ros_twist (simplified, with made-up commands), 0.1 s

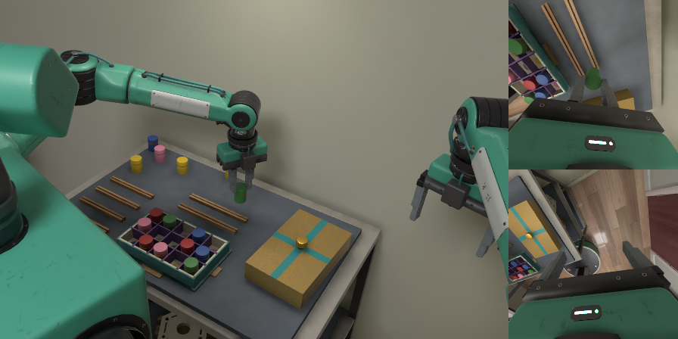R 647 -302 316, 0 0 -100, 0 -100 0, 110. L 647 188 132, 1 0 -100, 94 -35 1, 30. Base. Camera -39 -472 858, 61 55 -58, 70 -72 5

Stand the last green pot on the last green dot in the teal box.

right_twist: {linear: {x: 0.000, y: 0.000, z: 0.000}, angular: {x: 0.00, y: 0.00, z: 0.00}}
right_gripper: {position: 0.110}
left_twist: {linear: {x: -0.225, y: 0.037, z: -0.002}, angular: {x: -0.02, y: 0.00, z: -0.29}}
left_gripper: {position: 0.020}
cmd_vel: {linear: {x: 0.000, y: 0.000}, angular: {z: 0.00}}
